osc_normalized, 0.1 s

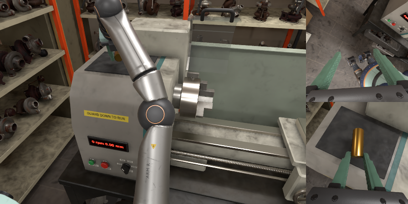R 519 -398 1379, 53 -25 -81, -41 -91 1, 30. L 374 243 1316, 26 -35 -90, -20 -93 31, 80. Camera -141 -146 1678, 70 -41 -58, -51 -86 -1

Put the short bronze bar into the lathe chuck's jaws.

[-0.070, -0.056, 0.018, -0.050, -0.016, 0.051, 0.98, 0.000, 0.001, 0.000, 0.000, 0.000, 0.000, -1.00]
